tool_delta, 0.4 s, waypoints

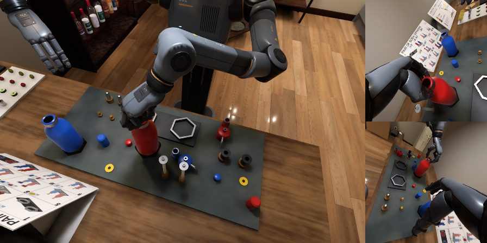R -400 397 511, -1 100 -1, 68 0 -73, 96, tips 17 -13 122, 29 106 123, 6 107 125, -18 107 121. L -102 438 296, -1 100 0, 87 1 50, 31, tips 16 -22 123, 26 -70 125, 6 -69 125, -13 -42 57. Base. Camera 704, 3 83 55, 100 -4 0

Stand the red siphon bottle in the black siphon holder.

R501500499500500500500t500500500i500500500m500500500r500500500 L516584473500501496485t503474492i499514496m500513496r500501500 B500500500
